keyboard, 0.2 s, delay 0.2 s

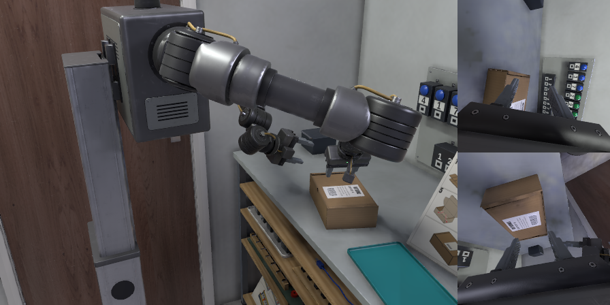R 305 529 1092, 1 79 61, -100 1 -1, 57. L 231 538 1269, 82 39 41, 45 -89 -5, 60. Base. Camera 707, -1 39 92, 100 4 0

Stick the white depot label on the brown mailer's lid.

R> r1 z3
